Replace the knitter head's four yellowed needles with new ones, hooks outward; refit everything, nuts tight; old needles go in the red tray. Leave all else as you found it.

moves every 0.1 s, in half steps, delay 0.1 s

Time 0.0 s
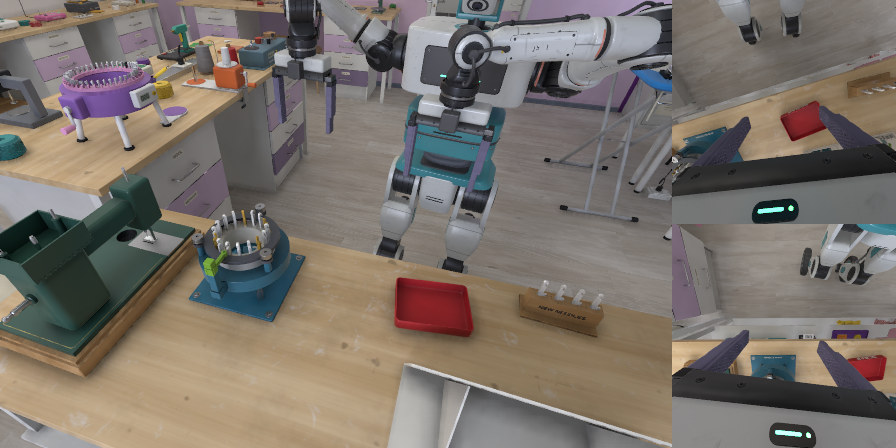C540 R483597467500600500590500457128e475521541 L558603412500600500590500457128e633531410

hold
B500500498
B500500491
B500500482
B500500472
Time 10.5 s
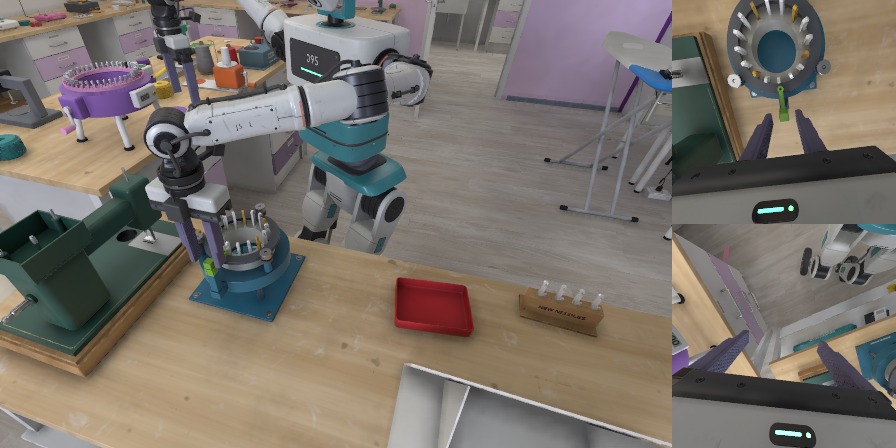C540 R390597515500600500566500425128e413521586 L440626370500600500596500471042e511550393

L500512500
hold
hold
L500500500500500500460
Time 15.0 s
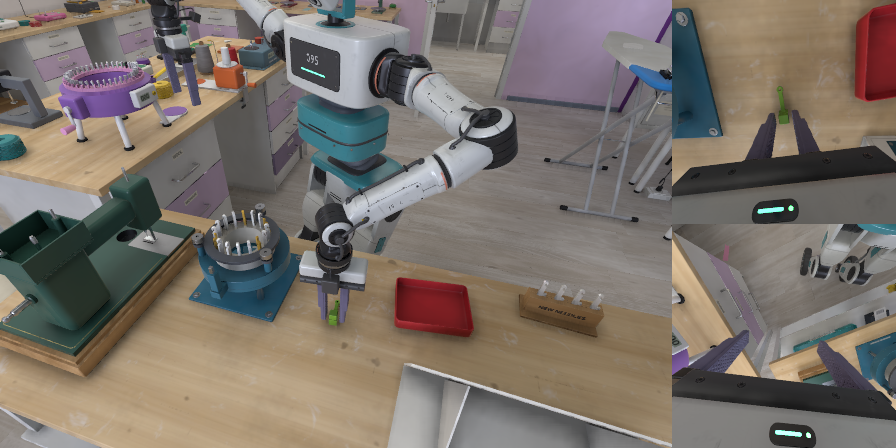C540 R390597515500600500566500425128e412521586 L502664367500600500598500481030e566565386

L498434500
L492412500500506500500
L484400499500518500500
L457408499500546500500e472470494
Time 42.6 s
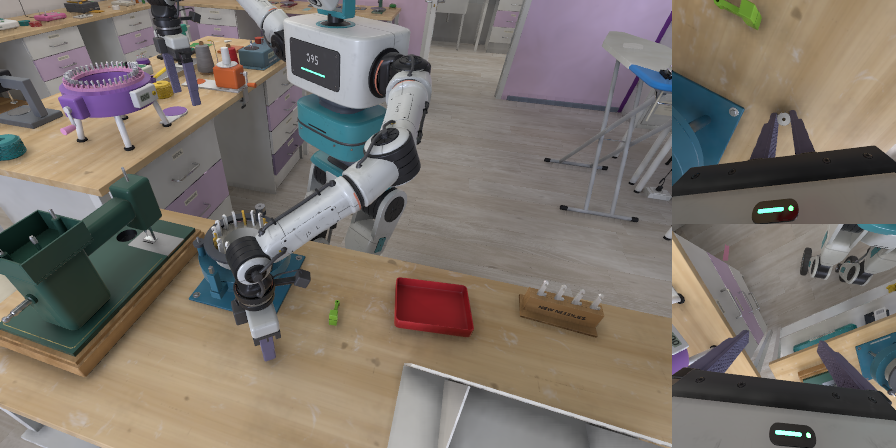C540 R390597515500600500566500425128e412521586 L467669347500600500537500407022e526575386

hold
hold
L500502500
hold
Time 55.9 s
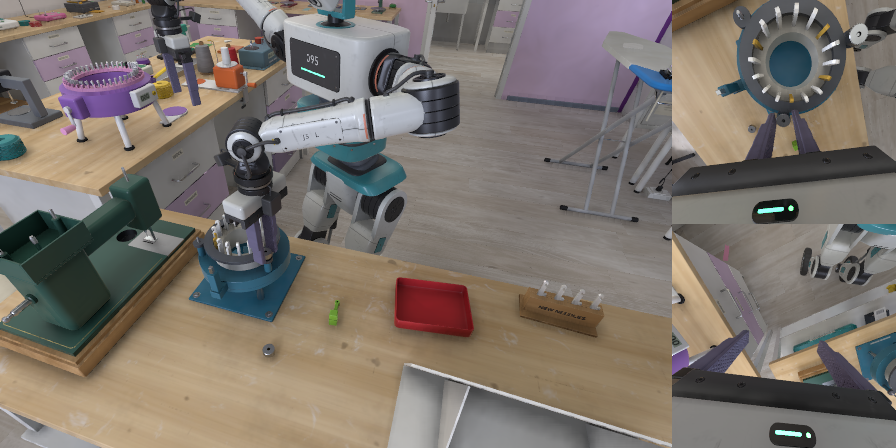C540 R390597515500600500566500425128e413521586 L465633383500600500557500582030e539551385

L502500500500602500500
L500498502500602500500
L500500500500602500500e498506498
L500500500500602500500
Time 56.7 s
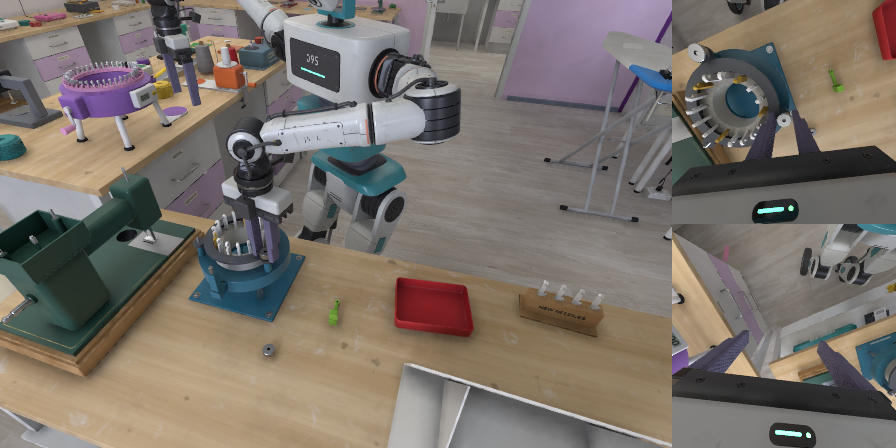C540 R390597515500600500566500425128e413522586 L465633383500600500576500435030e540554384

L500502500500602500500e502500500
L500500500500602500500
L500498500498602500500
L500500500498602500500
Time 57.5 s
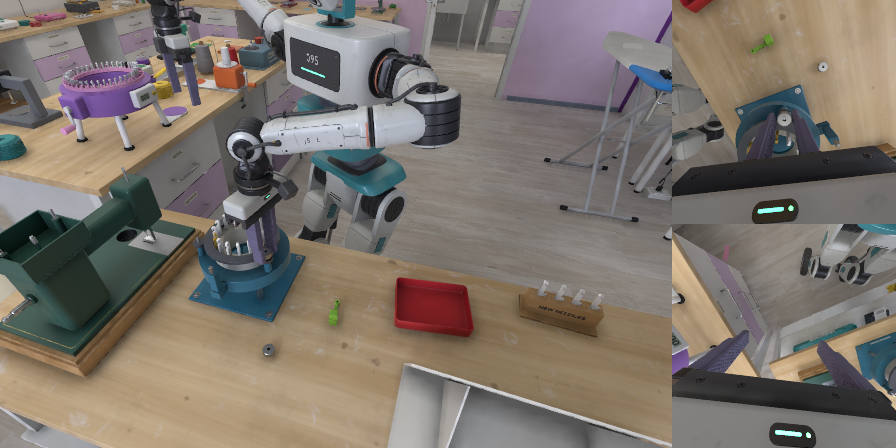C540 R390597515500600500566500425128e413521586 L465633383500600500444500417030e540555384

L500502498500602500500e500502500
L500502500500602500500
L500498500498602500500
L500500500500602500500e502502500
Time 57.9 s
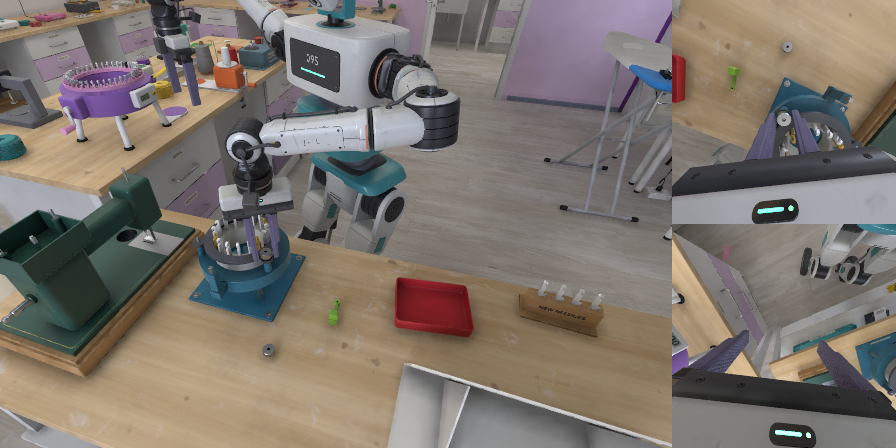C540 R390597515500600500566500425128e413521586 L465633383500600500400500491030e540557384

L500500500500596500500
L500500500500560500500
L500500500500520500500
hold
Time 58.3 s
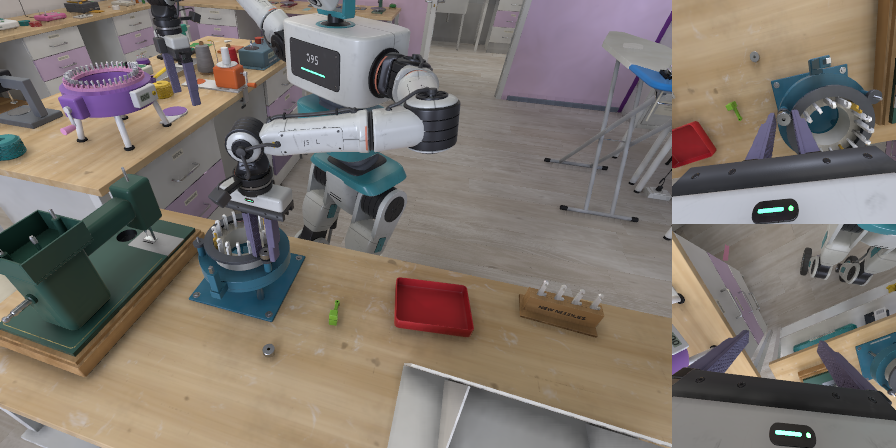C540 R390597515500600500566500425128e413521586 L465633383500600500407500537030e540557384

L500500500500500500470
hold
hold
hold
hold
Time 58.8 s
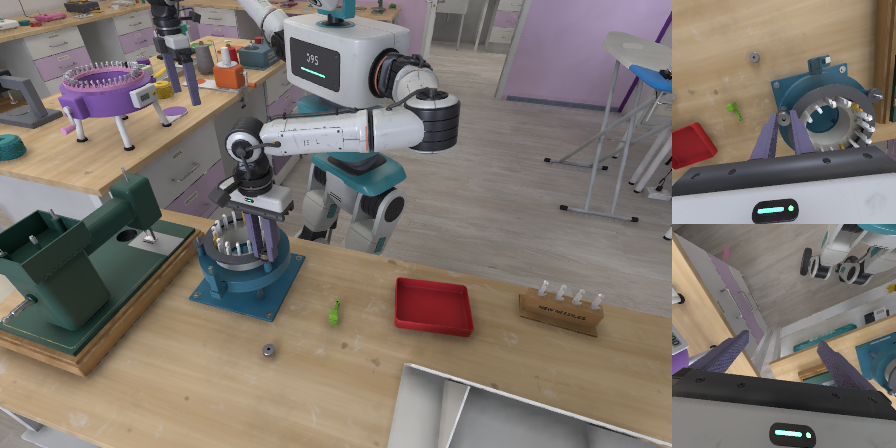C540 R390597515500600500566500425128e412521586 L465633383500600500407500537022e540557384

hold
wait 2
L500500500500456500500
L500500500500412500500e498496500
L500500500500398500500
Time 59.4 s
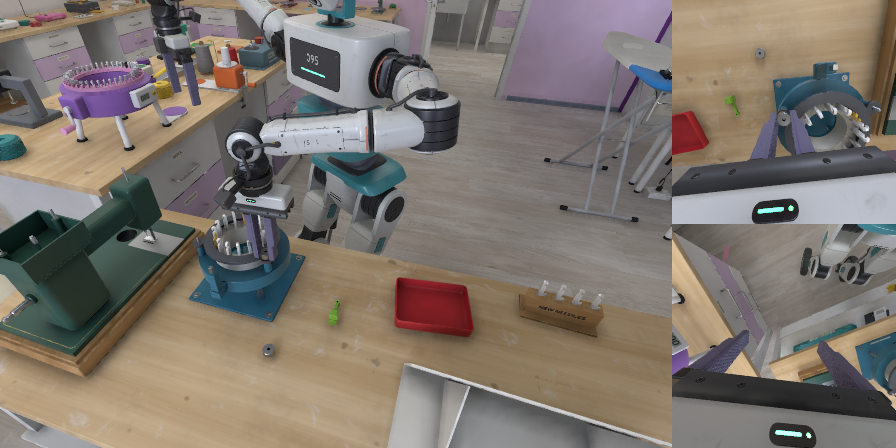C540 R390597515500600500566500425128e412521586 L465633383500600500400500505022e540557384

L500500500500398500500e502490502
L500500500500398500500
L500500500500398500500
L502500500500398500500
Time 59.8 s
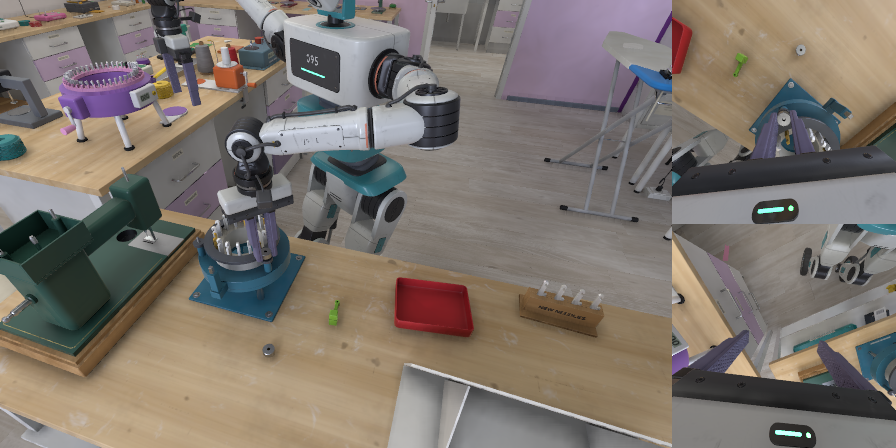C540 R390597515500600500566500425128e413522586 L465633383500600500426500433022e540556384

L502500500500396500500e498494500
L502500500500396500500
L502500500500398500500
L502500502500398500500e496496501
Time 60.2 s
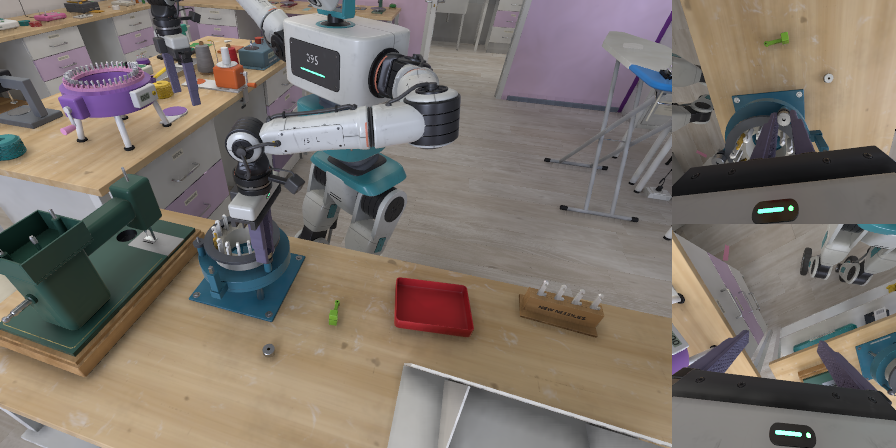C540 R390597515500600500566500425128e413521586 L465633383500600500486500401022e540555384

L502500502500398500500
L502500502500398500500e496492501
L502500502500398500500
L502500502500398500500
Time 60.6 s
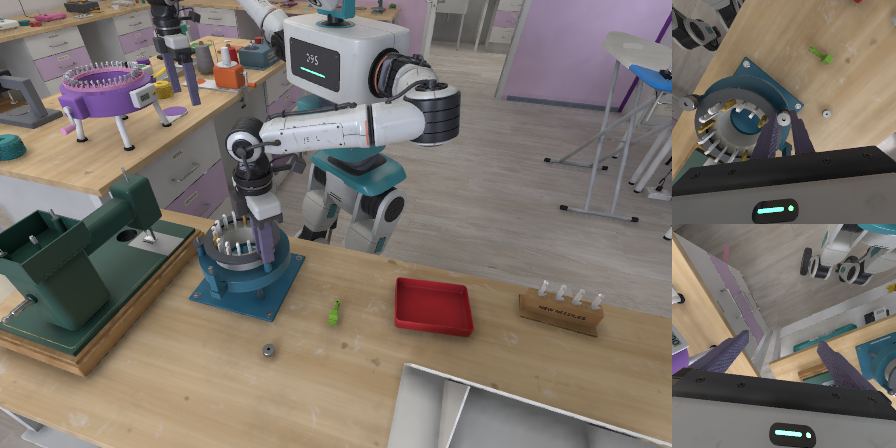C540 R390597515500600500566500425128e412521586 L465633383500600500560500420022e540554384

L503500504500398500500e500492502
L501502504500398500500
L501502504502398500500
L501502504502398500500e496494501
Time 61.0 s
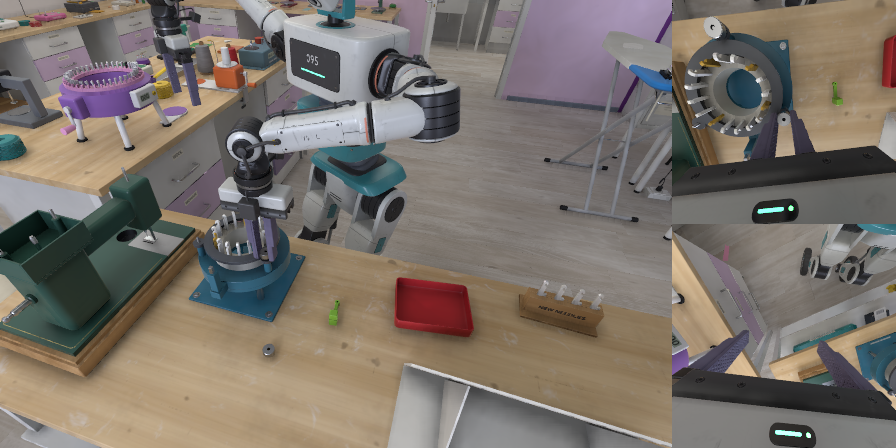C540 R390597515500600500566500425128e413521586 L465633382500600499600500495022e539553384

L501502504500398500500
L501502504500398500500
L499502504502398500500e498492502
L499502504500398500500
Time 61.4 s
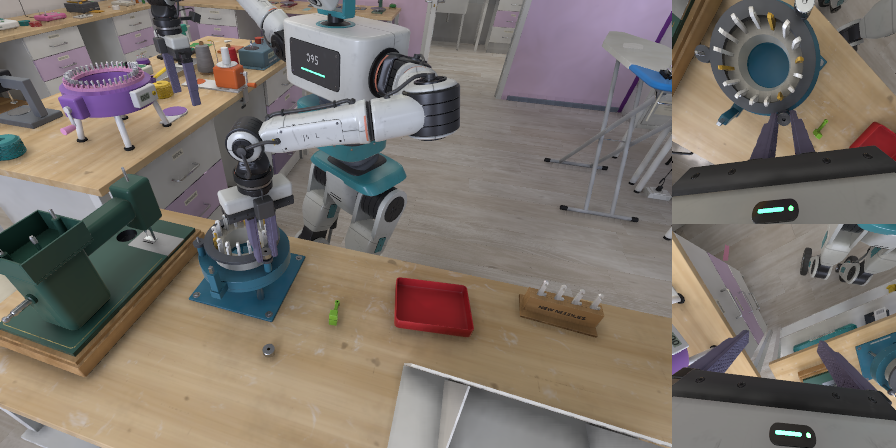C540 R390597515500600500566500425128e412521586 L465633382500600499580500560022e539552384

L498502502500404500510
L498502502500440502508
L498502502500480502500
hold
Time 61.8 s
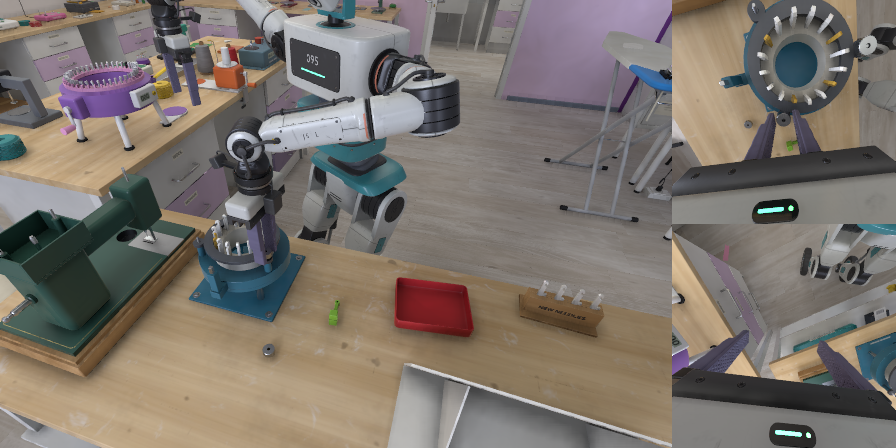C540 R390597515500600500566500425128e413522586 L465633383500600500536500593032e539551385

L500500500500508500500
L500498500500544500500
L500498500500582500500e500500500
L500500500500600500500
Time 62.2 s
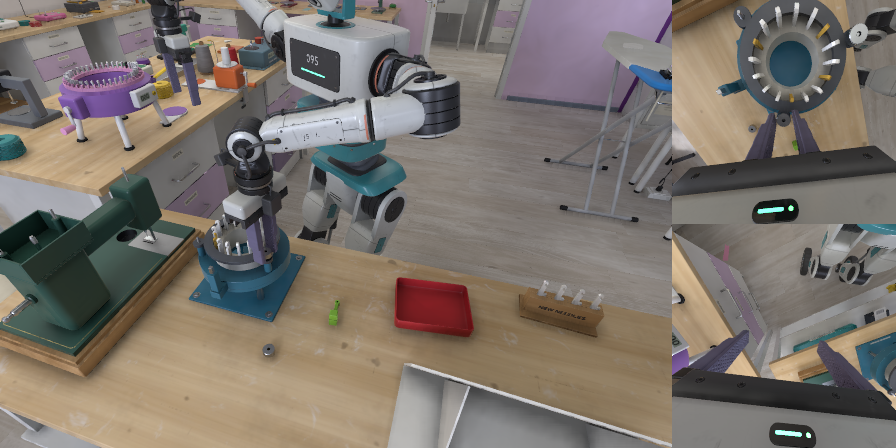C540 R390597515500600500566500425128e413522586 L465633383500600500564500577030e539551385

L500500500500602500500
L500502500500602500500e498506498
L500502500500602500500
L500500500500602500500
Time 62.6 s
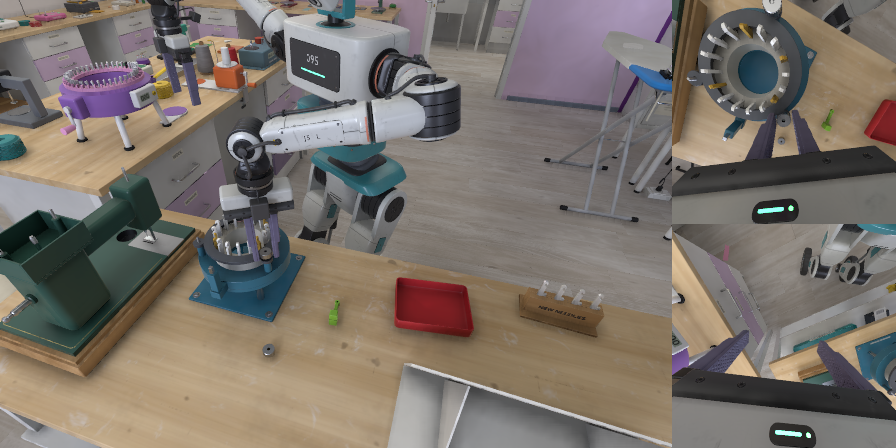C540 R390597515500600500566500425128e413521586 L465633383500600500598500519030e539552384

L500500500500602500500e500502500
L500500500500602500500
L500500500500604500500
L500500500500604500500
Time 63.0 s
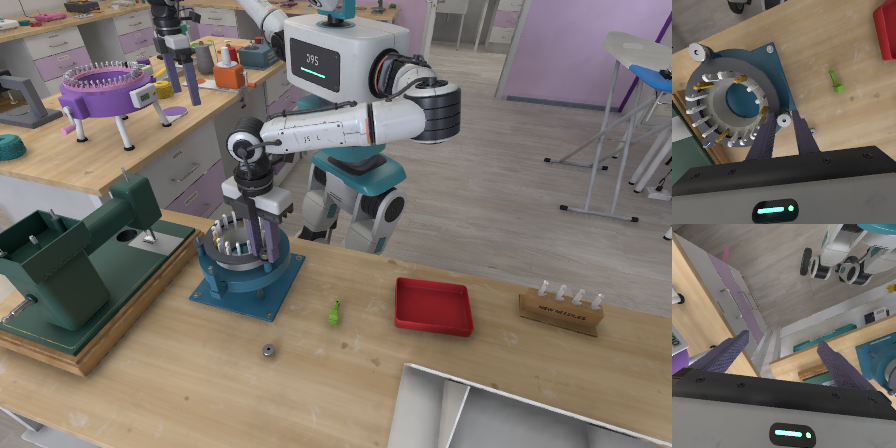C540 R390597515500600500566500425128e413521586 L465633383500600500583501444030e540553384

L500500500500602500500e500500500
L500500500498602500500
L500500500498602500500
L500500500500602500500
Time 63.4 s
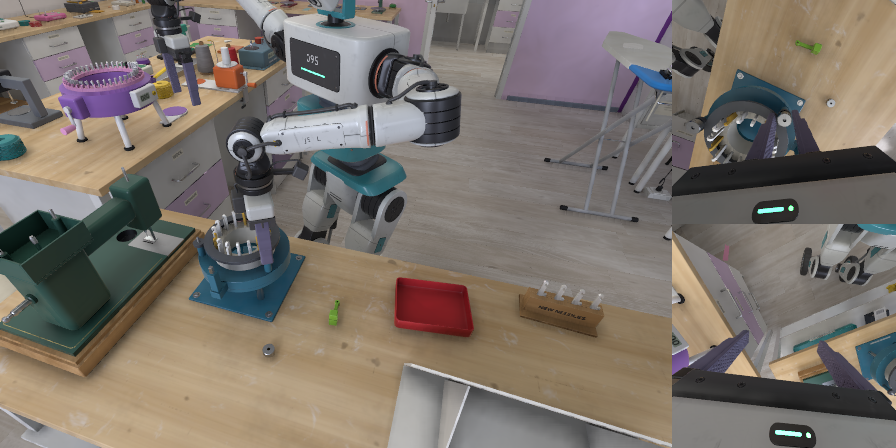C540 R390597515500600500566500425128e413521586 L465633383500600500509500400030e540555384

L500500500500602500500e500500500
L500500500500602500500
L500500500500602500500
L500500498498602500500e500500500
